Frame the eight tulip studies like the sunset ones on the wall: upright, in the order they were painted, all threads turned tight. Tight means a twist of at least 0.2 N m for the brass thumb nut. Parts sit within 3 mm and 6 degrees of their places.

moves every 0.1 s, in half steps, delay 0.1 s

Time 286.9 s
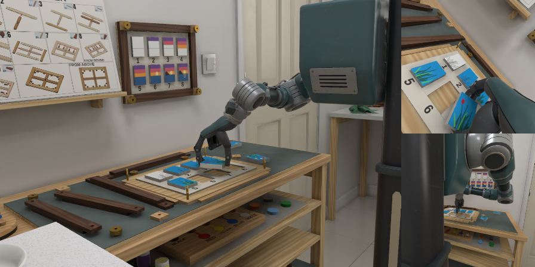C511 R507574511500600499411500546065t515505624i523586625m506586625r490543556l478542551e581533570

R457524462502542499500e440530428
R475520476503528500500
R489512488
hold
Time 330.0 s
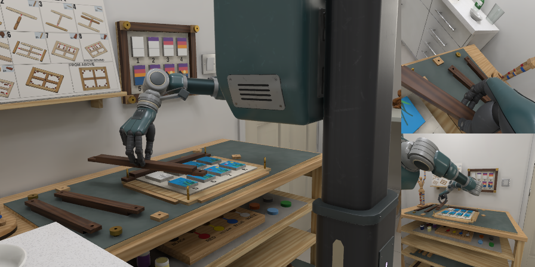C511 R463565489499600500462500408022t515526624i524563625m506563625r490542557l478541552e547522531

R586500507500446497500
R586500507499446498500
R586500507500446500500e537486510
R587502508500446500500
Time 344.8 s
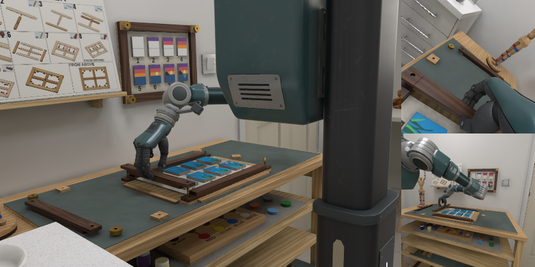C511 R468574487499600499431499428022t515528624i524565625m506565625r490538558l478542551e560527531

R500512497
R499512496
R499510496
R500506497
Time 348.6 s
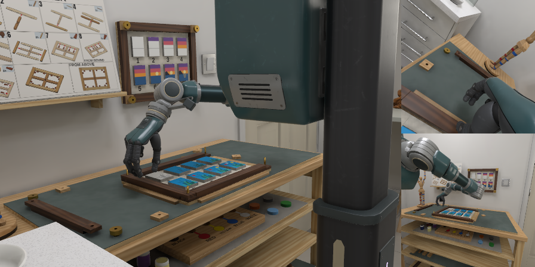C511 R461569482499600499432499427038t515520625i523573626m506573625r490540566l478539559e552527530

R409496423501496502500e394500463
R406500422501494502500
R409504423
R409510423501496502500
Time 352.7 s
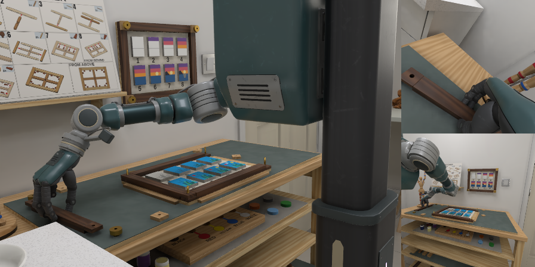C511 R418583447500600500438500422025t515524625i524564626m506564626r490540566l479539559e505529501

Rt504538484i497481493m499484492l500500497
R503496500r500500497
R511490509t504535485r500500497l501501498
R525482521500502500500r500500497l501501498
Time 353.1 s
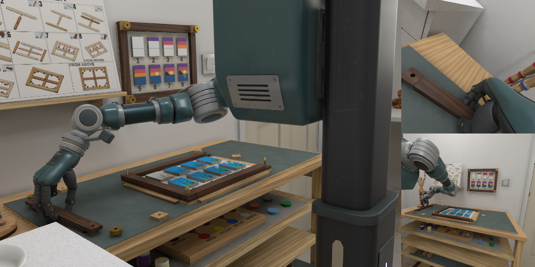C511 R418582447500600500438500422022t515527624i523564625m506564625r490540562l479539556e505529501

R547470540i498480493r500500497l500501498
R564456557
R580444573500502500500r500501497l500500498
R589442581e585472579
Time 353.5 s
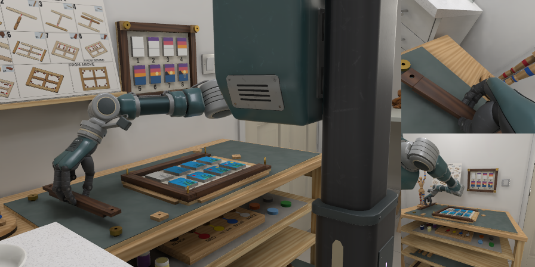C511 R429575457500600500437500422022t515527624i524564626m506564625r491540559l479540554e513527511

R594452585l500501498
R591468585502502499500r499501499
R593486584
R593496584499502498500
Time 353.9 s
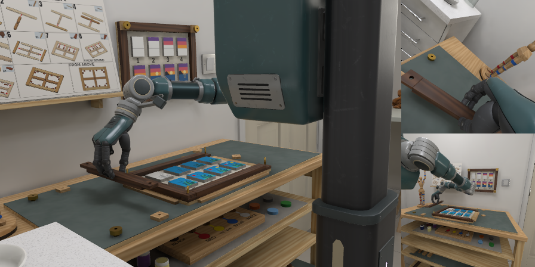C511 R448567475500600500436500423000t516543619i522554623m506556621r490541557l478541551e533523526

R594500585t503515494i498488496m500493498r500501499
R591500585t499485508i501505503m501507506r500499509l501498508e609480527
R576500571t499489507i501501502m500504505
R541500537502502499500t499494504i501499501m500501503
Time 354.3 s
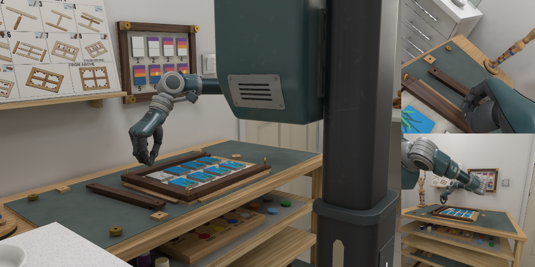C511 R467567493500600500435500424000t516542622i523555625m506555624r490541562l479540556e557520533

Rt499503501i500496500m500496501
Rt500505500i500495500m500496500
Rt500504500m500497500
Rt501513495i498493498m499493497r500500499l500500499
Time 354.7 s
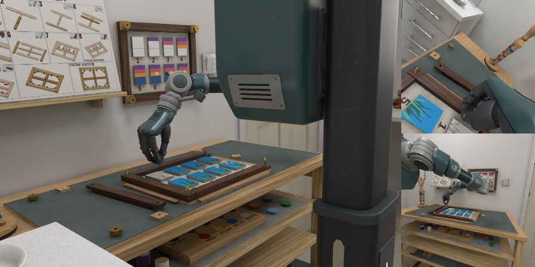C511 R470567496500600500434500424000t515541624i524552626m506552625r490541566l479539559e563519534

Rt503525488i497488494m499487493r500500498l500500498
R495496494t503519491i498492496m499492495
R487490485t501500498i500506500m500506499l501500500
R473490473500498500500t500481501i501521502m500520502r500500502l500500501
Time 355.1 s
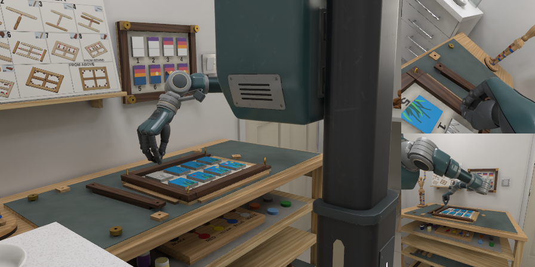C511 R470566496500600500434500424000t515545623i524551625m506550624r490541564l479539558e562519534

R459494461500496500500t499475502i501517501m500517501l500500502
R446504450500494500500t499480502i499514500m500515501
R438514441500494500500
R439528440
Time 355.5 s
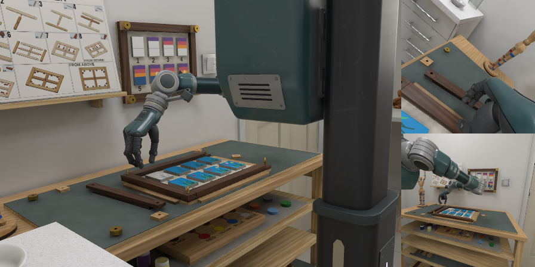C511 R460566487500600500437500422033t515523624i524570626m506570625r490541566l478539560e552520533

R445542444501496502500
R457542457501496502500
R470528470
R485514483
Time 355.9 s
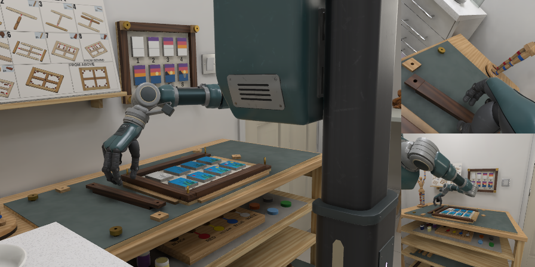C511 R450574477500600500439500421036t515521624i523572626m506573626r490541566l478539560e539526527

R496506491
hold
R500500497500498500500
hold
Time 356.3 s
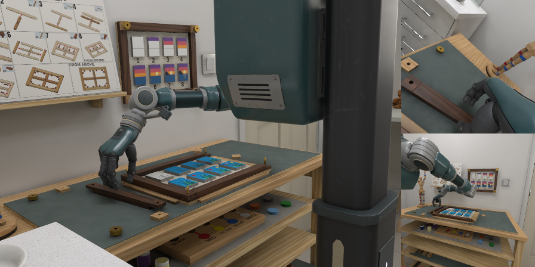C511 R448575476500600500439500421036t515521624i523572626m506573626r490541566l478539560e537527525

R499498498
hold
R500502497
R500510497e498498501
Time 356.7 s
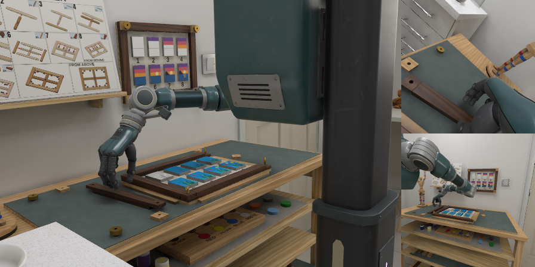C511 R448575476500600500440500420036t515521624i523572626m506573626r490541566l478539560e537527525

R499518498
R498522501500502500500
R500524497
R502522496
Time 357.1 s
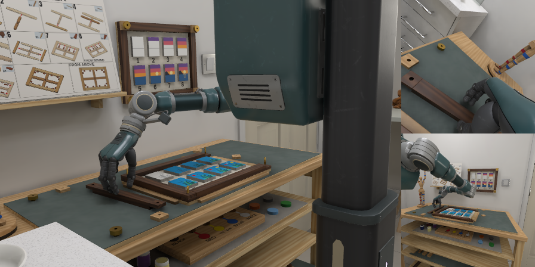C511 R448579476500600500439500421036t515521624i523572626m506573626r490541566l478539560e537527525

R500518497
R499512498
R499506498
hold
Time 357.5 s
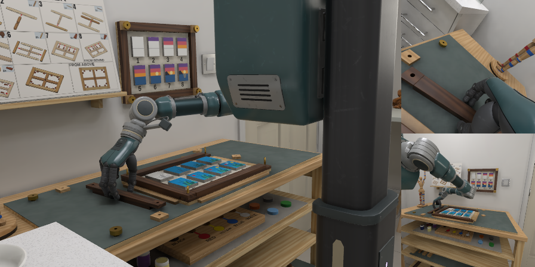C511 R448582476500600500439500421036t515521624i523572626m506573626r490541566l478539560e537529524

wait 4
R499498496
hold
hold
R500500497
hold
Rt500504500i500496500m500496500
Rt500506500i500494500m500495500
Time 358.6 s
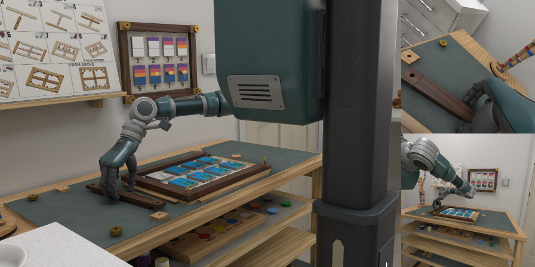C511 R448582476500600500439500421036t515521624i523572626m506573626r490541566l478539560e537529524

Ri500494500m501495500
Rt500505500i500494500m501494500
Rt500499500i500498500m500494500
Rt500501499i500498499m500499499
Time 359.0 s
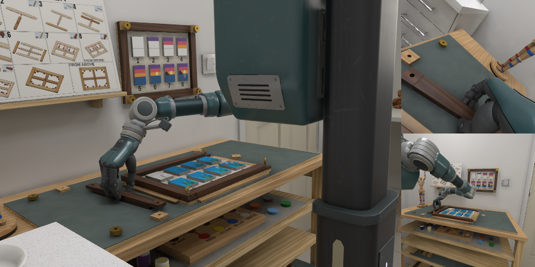C511 R448582476500600500439500421026t515526625i523566626m507567626r490541566l478539560e537529524

Rt502517496i499492498m499494497r500500499l500500499
Rt503531489i498486495m499489494r500500497l501500497
R500498497t504537485i498482494m499484493
R500490497i498481493r500500497l501501497
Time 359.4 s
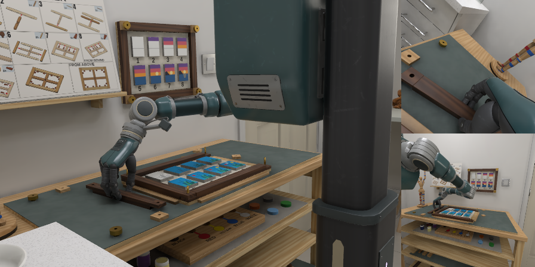C511 R448583476500600500439500421023t515527624i523565626m506565625r490541565l479539558e537529524

R502480499m499483492r500500497
R510466507l500500498
R525454521r500500497l500500498
R547444540502502499500
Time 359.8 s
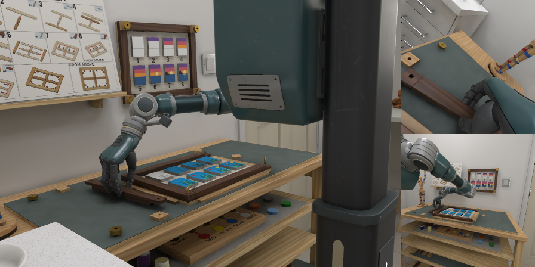C511 R449579477500600500439500421022t514528624i524564626m505565625r490541561l479540555e538528525

R564442557m500483493r500501497l500501498
R579454571500502500500e589466534
R586468578500504500500e602470528
R590484580r500501498l500501498e606474520
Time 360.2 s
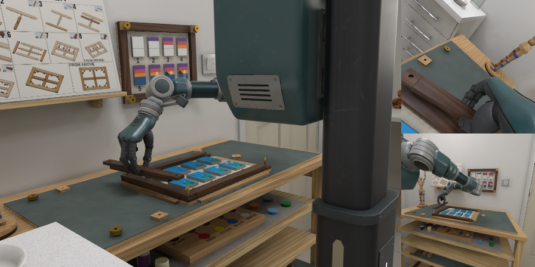C511 R461568489500600500438500421022t514528624i524564626m506565625r490541558l478541553e552521532

R590496580499504498500e604476511
R592500582
R591500582500504500500
R589500581
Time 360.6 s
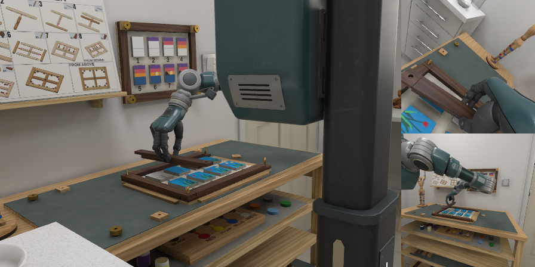C511 R480566506500600500436500423022t514528624i524564625m506565625r490542556l478542551e574516535

R589500581502502499500
R590500583500504497500
R591498582
R591498582500504500500e564462483
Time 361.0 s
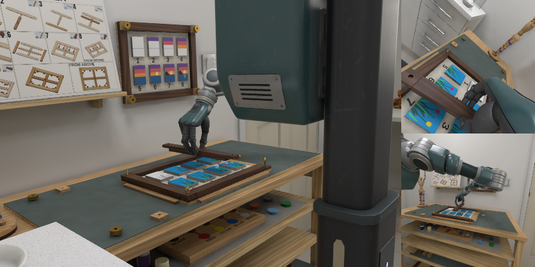C511 R499566524500600500434500425022t514528624i524564625m506565625r490542556l478542551e592511532

R588502580
R580512573502502499500
R569520561500502497500
R551522542
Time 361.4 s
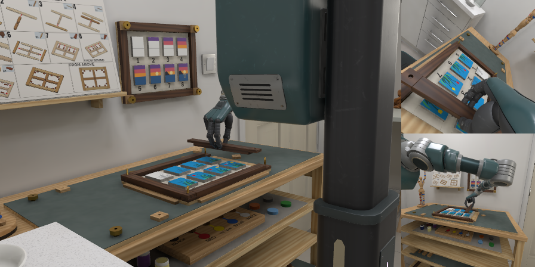C511 R518567541500600500433500426022t514528624i524564625m506565625r490542556l478542551e604504529

R530518525500502500500
R514510509
R504502502t505535485i496480493r499501500
R499498498502500499500
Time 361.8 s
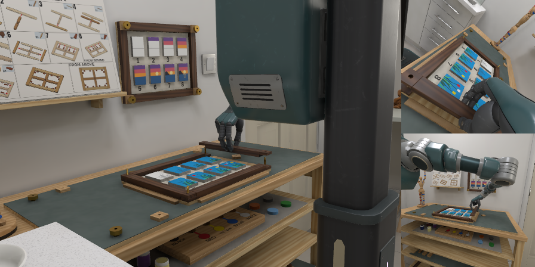C511 R525571548500600499432500427022t514528624i524564625m506565625r490542556l478542551e606504528

hold
R499498496
Rr500496502
hold
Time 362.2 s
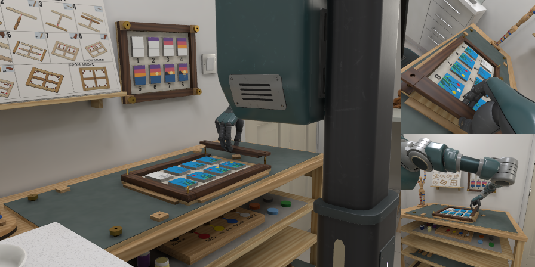C511 R525571548500600500432500427022t515528624i522565626m506565625r490543556l478542551e606504528

hold
Rr500498501
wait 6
R500500497
R502504499497498500500
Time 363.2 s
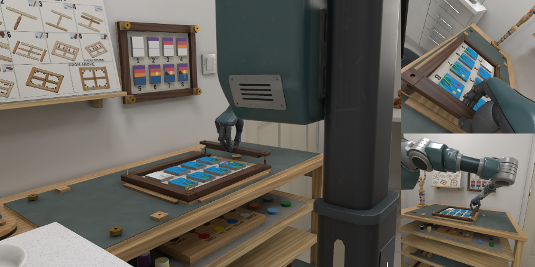C511 R525571548500600500432500427022t515528624i522565626m506565625r490538558l478542551e606504528

R502506499
R499508498497500500500
R499508498
R500510497
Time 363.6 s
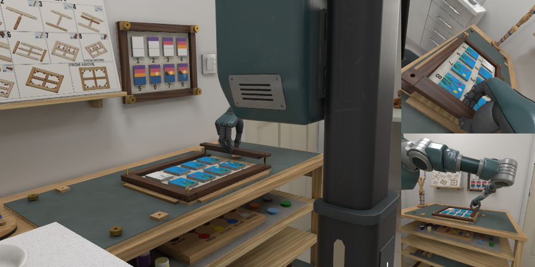C511 R525573548501600498432499427022t515528624i522565626m506565625r490538558l478542551e605505528

R500510497
R499512496
R499512496
R500510497
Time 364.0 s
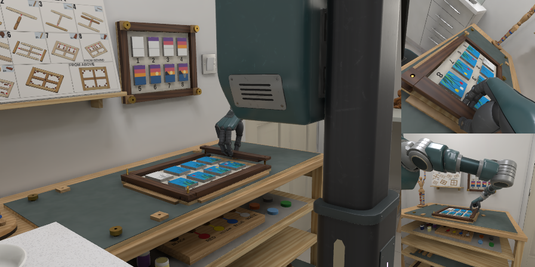C511 R525576548501600498432499427022t515528624i522565626m506565625r490538558l478542551e605506528

hold
R500500497
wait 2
R502500499
R502504499
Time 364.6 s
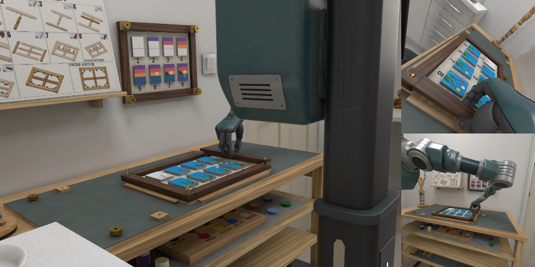C511 R525577548501600498432499427022t515528624i522565626m506565625r490538558l478542551e604506528

R500506497
R500506497
R500508497
R500508497
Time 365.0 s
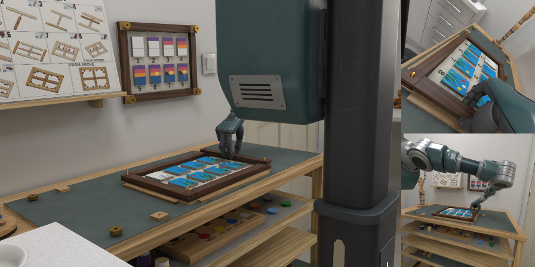C511 R526578548501600498432499427022t515528624i522565626m506565625r490538558l478542551e604507528

R500508497
R500506497
R500506497500498500500
hold
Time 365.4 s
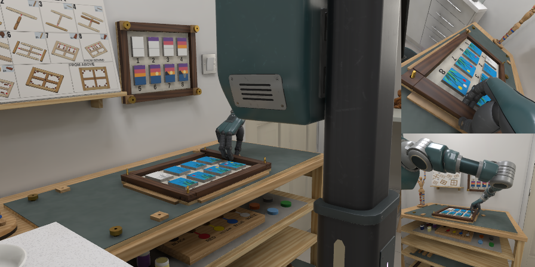C511 R526579548500600498432499427022t515528624i522565626m506565625r490538558l478542551e604507528

R500506497500500500500
hold
hold
R496500495
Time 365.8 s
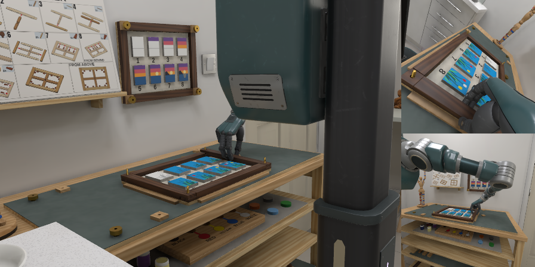C511 R526579548500600498432499427021t515528624i522565626m506565625r490538558l478542551e604507528

R495492494
hold
R499492496
R503496498
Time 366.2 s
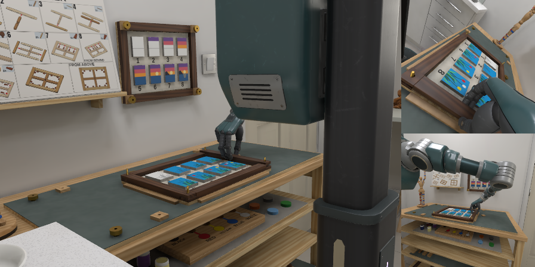C511 R525579548500600498432499427022t515528624i522565626m506565625r490538558l478542551e604507528

R507498503
hold
hold
R499500498
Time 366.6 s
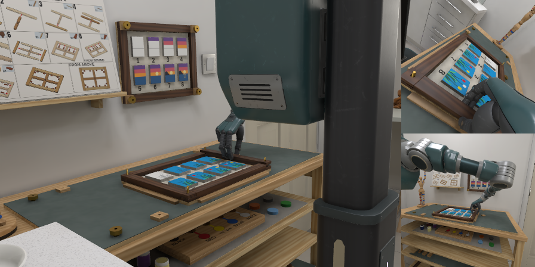C511 R526578548500600498432498426022t515528624i522565626m506565625r490538558l478542551e604507528

R496500495
hold
R500502497
R502506499
R500508497
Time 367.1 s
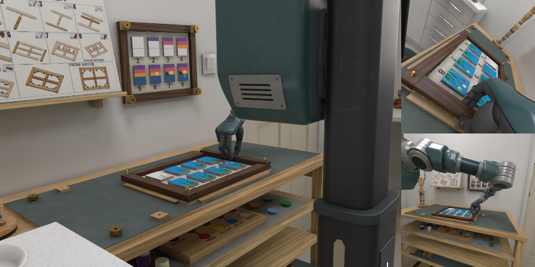C511 R525579548500600498432499427022t515528624i522565626m506565625r490538558l478542551e604507528

hold
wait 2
R500500497t502519494i499489497m500491497
Rt500499500i500499500m500499500
Ri500501500m500501500
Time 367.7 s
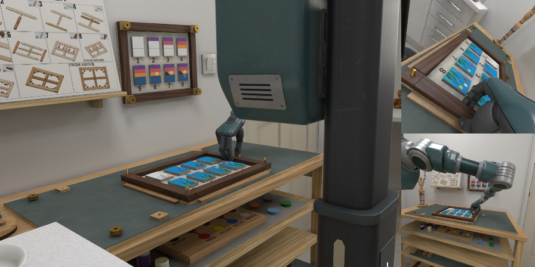C511 R525580548500600498432499427022t515528624i522565626m506565625r490538558l478542551e604508528

Rt500499500i500502500m500502500
Rt500499500i500502500m500502500
Rt500498500i500502500m500502500
Rt500494500i500507500m500507500r500501503l500499503
Rm500505500
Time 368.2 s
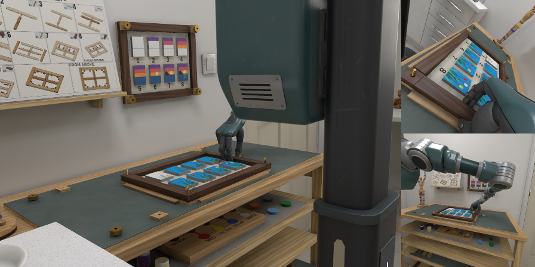C511 R526580548500600498432499427028t515525624i523568626m506568626r490538558l478542551e604508528

Rt500497500i501504499r500502505l501498506
Rl500499503
R500492497r500501503l500500503
R500484497l500500502
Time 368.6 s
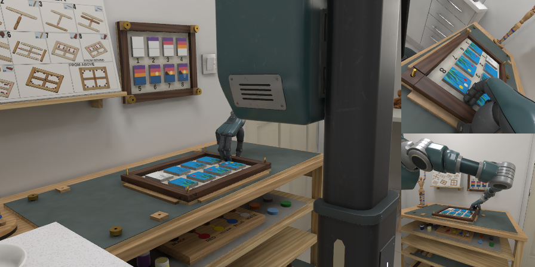C511 R526580548500600498432499427038t514520624i523574625m506573626r490539564l478540556e604508528

R497466502500504500500r500500502
R489448513500510500500
R479444532503520500500r500501501l501500501
R468454551502532499500
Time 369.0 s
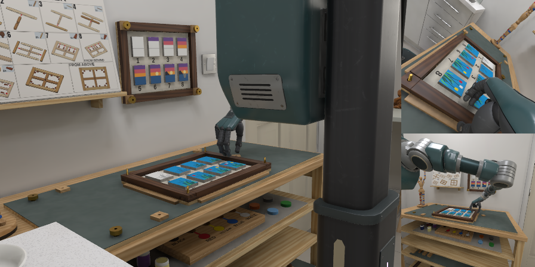C511 R525574550500600498430499429038t514520624i524574625m506573626r490540566l478540558e605506528

R456472569500542500500e469502515
R448486582500550500500l500499501
R446496589503554500500
R443500588503556500500
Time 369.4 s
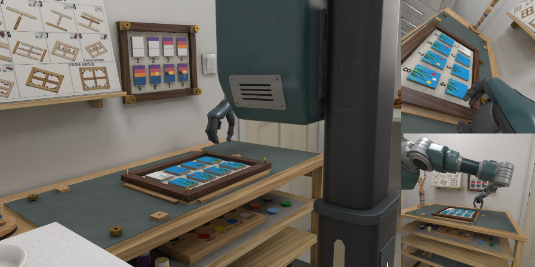C511 R516568564500600498413499451038t514520624i524574625m506573626r490540566l479539559e599506531

R443504591503556500500
R443512591502556499500
R446524586502554499500
R451538575502548499500e425518510
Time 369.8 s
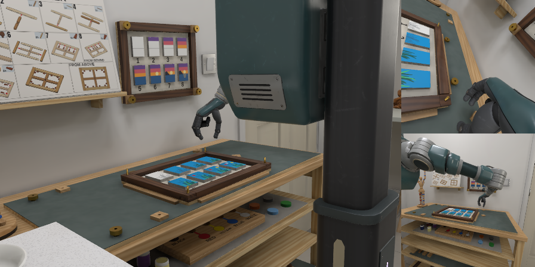C511 R504569583500600498401500489038t514520624i524574625m506573626r490540566l479539560e587510534

R462538560504538499500e436512507
R475528540504528499500
R486516522503516500500
hold
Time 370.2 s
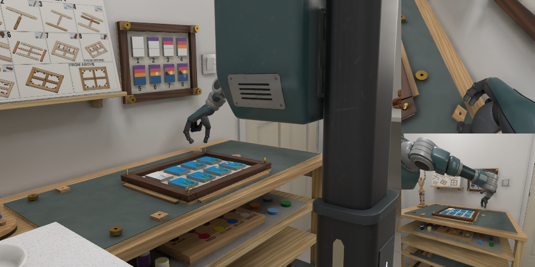C511 R496576597501600499402501518038t514520624i524574625m506573626r490540566l479539560e574512536

R499500498
R499498496502500499500
hold
hold
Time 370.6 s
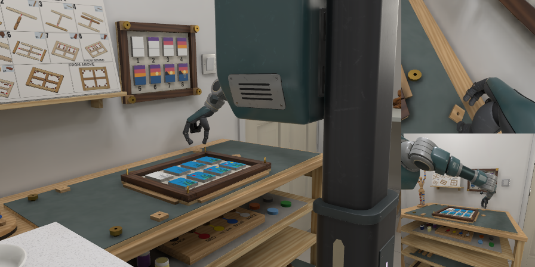C511 R495577598500600500402501521038t514520624i524574625m506573626r490540566l479539560e572513536

R501504494500502500500
R501512494
R501520494500502500500
R499522496501502502500
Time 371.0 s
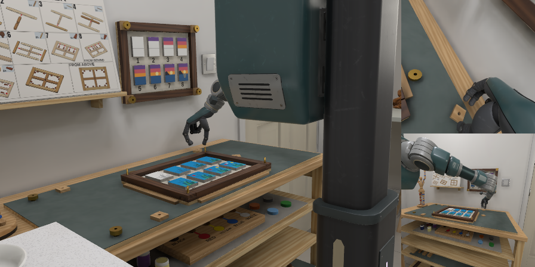C511 R495578598501600500402501521038t514520624i524574625m506573626r490540566l479539560e572513536

R499522496
R499520496
R499514496
R500508497
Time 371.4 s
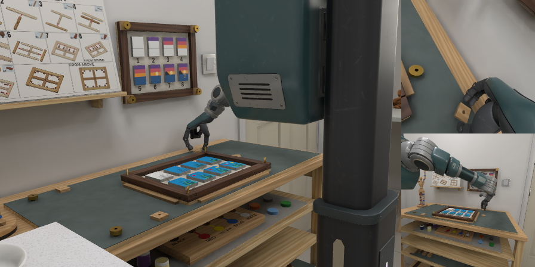C511 R495583598500600500402500522038t514520624i524574625m506573626r490540566l479539560e571516535

hold
hold
Rt500503500i500498500m500497499
Rt500505500i500496500m500494500
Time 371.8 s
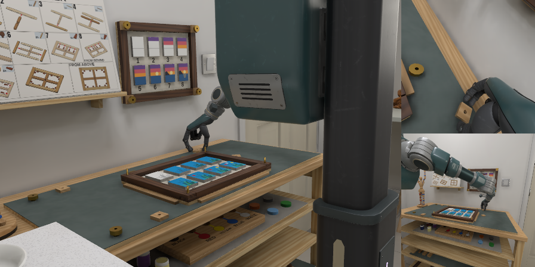C511 R495584598500600500403500522038t515520624i524574625m506573626r490540566l479539560e571516535

Ri500496500
Rt500505500i500496500m500495500
Rt500505500i500496500m500495500
Rt500506500i500496500m500495500
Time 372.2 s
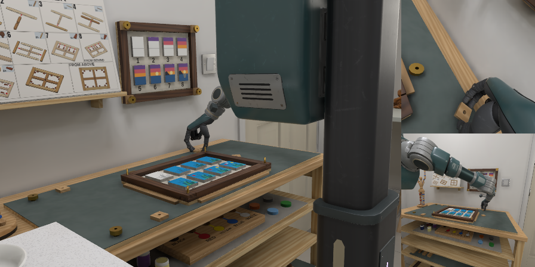C511 R495584598500600500403500522030t515522625i524568625m506566625r490540566l479539560e571516535

Rt500507500i500496501m500495500
Rt500502499i500496500m500500499
Rt500505499i500499500m500498499
Rt500510498i500498499m500496499r500500499l500500499
